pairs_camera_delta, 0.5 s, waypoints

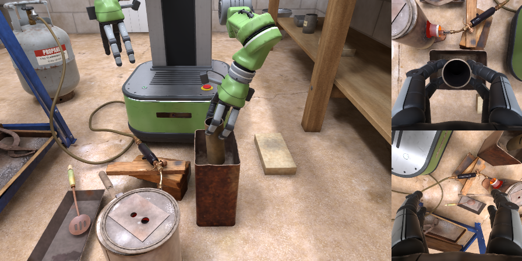R -225 -223 772, 9 85 52, 46 43 -78, 126, tips 18 -74 147, 18 74 147, -18 74 147, -18 -74 147. L 51 -8 702, -34 78 52, 2 -55 83, 34, tips 19 24 146, 18 -25 146, -18 -26 146, -18 26 146. Camera 681, -2 -84 -54

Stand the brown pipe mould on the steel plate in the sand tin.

R: position x=+0 y=+0 z=+0 rotation rx=-0.1 ry=+0.0 rz=+0.0 | L: position x=+2 y=+88 z=+57 rotation rx=-0.5 ry=+0.4 rz=-0.7 grip=-14 thumb thumb_x=-1 thumb_y=-17 thumb_z=-5 index index_x=+0 index_y=+23 index_z=-8 middle middle_x=+0 middle_y=+24 middle_z=-9 ring ring_x=+0 ring_y=-24 ring_z=-9
